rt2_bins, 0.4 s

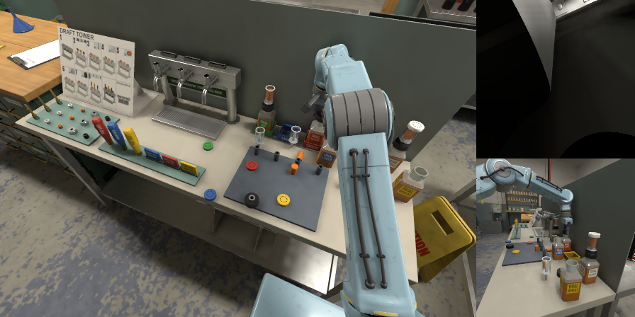R 704 223 962, 9 -2 -100, -14 -99 1, 45. Base. Camera 10 216 1472, 59 26 -77, 41 -91 0

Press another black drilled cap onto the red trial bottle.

0 128 128 124 128 128 128 140 128 128 128
